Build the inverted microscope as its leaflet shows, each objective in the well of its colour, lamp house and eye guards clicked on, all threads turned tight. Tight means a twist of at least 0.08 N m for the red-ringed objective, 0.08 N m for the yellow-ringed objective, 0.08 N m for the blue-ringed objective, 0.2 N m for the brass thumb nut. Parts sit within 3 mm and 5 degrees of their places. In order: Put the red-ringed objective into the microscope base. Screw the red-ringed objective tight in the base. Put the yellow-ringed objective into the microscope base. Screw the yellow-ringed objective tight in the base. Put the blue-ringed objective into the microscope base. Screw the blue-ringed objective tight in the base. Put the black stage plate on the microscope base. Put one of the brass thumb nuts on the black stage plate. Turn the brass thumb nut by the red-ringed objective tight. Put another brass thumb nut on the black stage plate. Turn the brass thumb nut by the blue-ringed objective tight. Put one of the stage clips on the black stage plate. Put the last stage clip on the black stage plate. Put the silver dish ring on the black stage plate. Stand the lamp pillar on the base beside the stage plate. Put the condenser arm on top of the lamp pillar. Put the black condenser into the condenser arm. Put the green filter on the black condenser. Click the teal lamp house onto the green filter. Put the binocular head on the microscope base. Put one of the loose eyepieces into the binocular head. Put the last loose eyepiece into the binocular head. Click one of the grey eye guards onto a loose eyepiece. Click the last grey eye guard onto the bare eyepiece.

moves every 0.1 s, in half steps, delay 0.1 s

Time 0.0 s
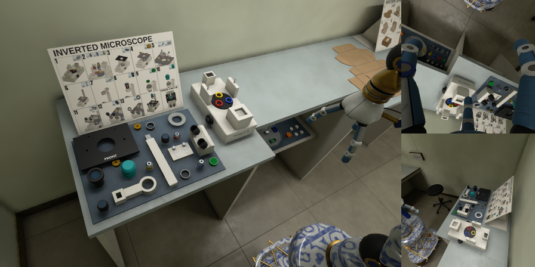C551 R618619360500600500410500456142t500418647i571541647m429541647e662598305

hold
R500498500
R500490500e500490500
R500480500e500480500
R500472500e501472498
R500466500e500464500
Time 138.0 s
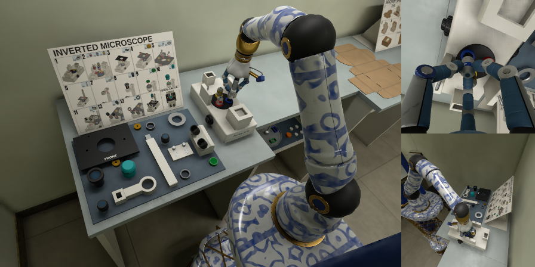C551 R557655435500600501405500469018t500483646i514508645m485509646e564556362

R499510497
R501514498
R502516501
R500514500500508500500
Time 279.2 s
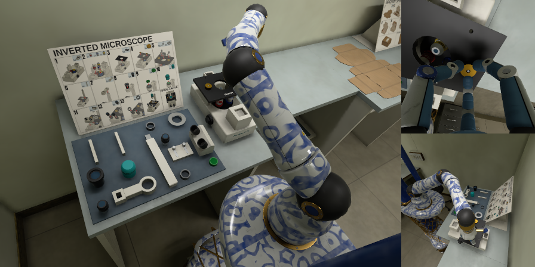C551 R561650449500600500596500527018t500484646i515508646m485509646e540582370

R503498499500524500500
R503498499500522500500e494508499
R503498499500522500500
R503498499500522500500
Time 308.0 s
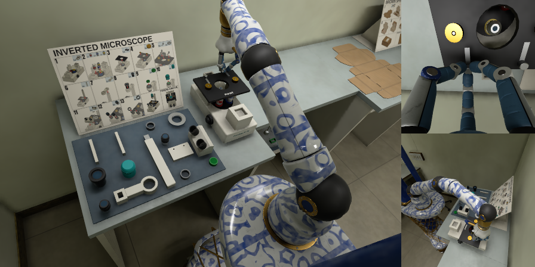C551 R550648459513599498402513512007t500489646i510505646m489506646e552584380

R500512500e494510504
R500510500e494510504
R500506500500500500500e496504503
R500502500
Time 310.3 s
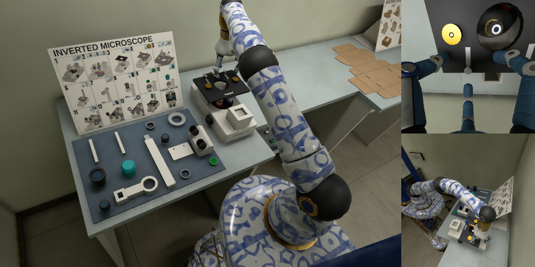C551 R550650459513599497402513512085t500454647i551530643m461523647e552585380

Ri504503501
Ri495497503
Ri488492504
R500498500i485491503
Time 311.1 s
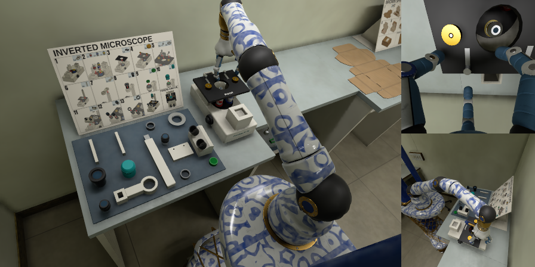C551 R550650459513599497402514512085t500451647i548524647m458524647e551585380

R501498503i486498500
R501498503i486499499
R498484504i486500499
R496462503
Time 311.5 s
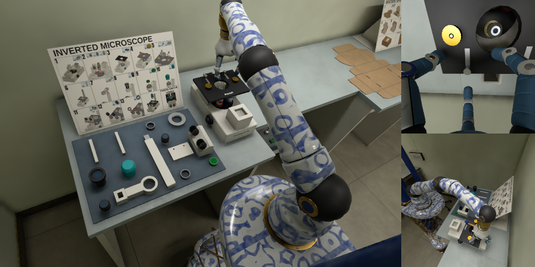C551 R550649458513599497402514511082t500451647i545521647m458524647e552585380

R481450484i496502500
R454448458501502503500i506502500
R429462435500502504500i508502500
R420482422500502504500i507502500
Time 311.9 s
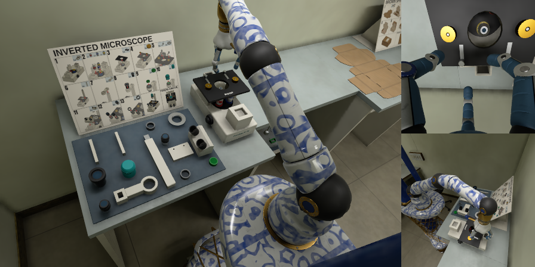C551 R543639453512599498402512513078t500451647i537523647m458524647e547576372

R420494417500502504500e449454422
R418498416499502506500e455462423
R416500417501502507500e466466428
R418502416e473470432
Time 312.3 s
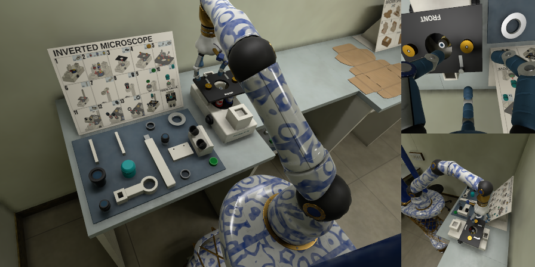C551 R524638435507600499401507514082t500451647i542524647m458524647e537566354

R423520421500502504500e474482439
R429546430499502506500e473494449
R447574448499502506500e474508467
R472598471502502505500e477520489
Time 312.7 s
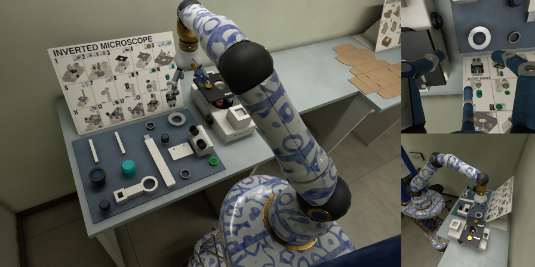C551 R507645418503600500401503516082t500451647i542525647m458524647e531565343

R490604489500502504500e480528506
R497594496500500504500e482530514
R500576500e487526514
R502554501e490522511
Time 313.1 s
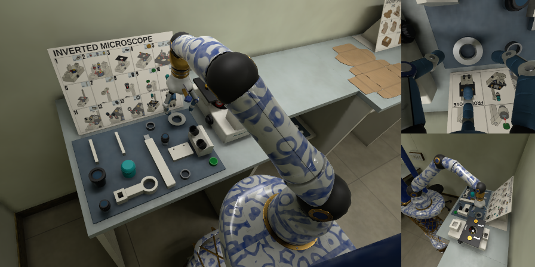C551 R505665416501600500401501516082t500451647i542525647m458524647e528570345

R500532500e495512506
Re497504501
hold
hold
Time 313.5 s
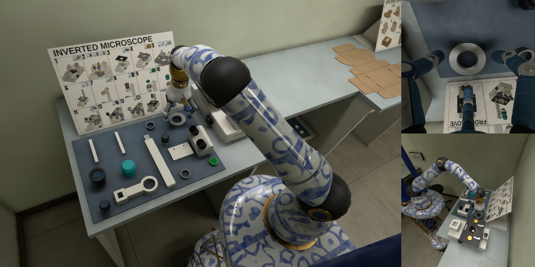C551 R505673416500600500401500516082t500451647i542525647m458524647e526573346

hold
hold
R503508499
R503518499
R503522499
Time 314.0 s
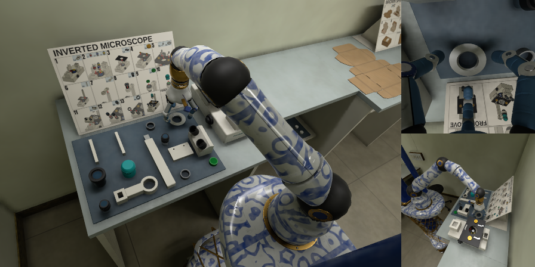C551 R505675416500600500401500516082t500451647i542525647m458524647e526574347

R503522499
R501518498
R500512500
R500510500
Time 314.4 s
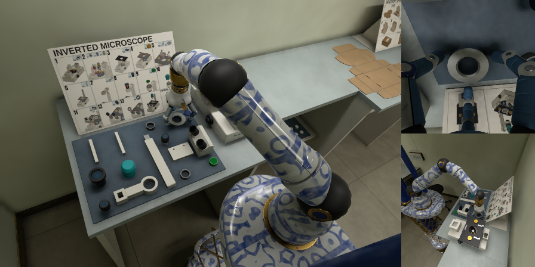C551 R505679416500600500401500516082t500451647i542525647m458524647e525576348

R500510500
hold
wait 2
Rt500506500i495497500m505497500
Rt500511500i490494500m510494500
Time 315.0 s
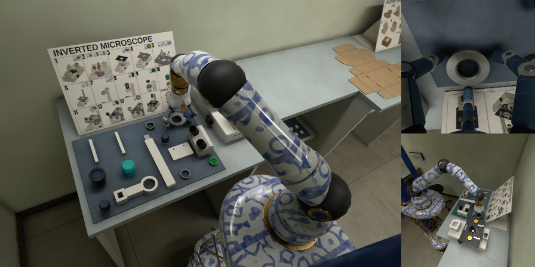C551 R505680416500600500401500516082t500451647i542525647m458524647e525576348

Rt500512500i490494500m510494500
Rt500503499i496498499m504498499
Rt500505498i493495498m507496498
Rt500510497i487492496m512493496
R502498501t500511498i486492497m513492497
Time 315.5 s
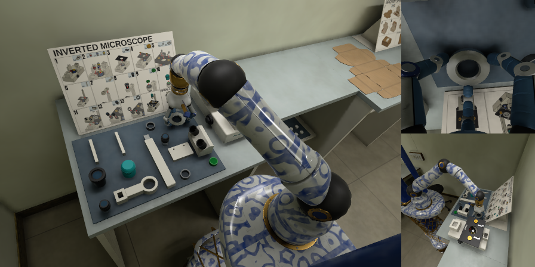C551 R505680416500600500401500516065t500459646i535521646m465520646e525576348

R502494501
R500478500i487492497
R501456498
R501430498e513468482
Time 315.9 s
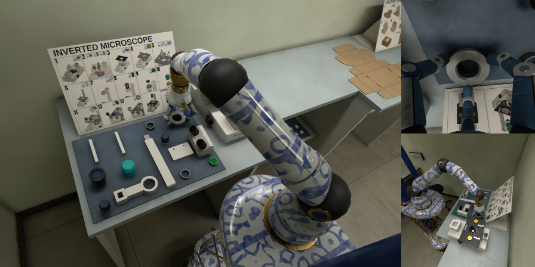C551 R505675416500600500401500516064t500459646i534520646m466519646e526573347

R500404500500498500500e518460477
R500388500500496500500e524456478
R502384501500496500500e527458482
R512384508500496500500e529462490
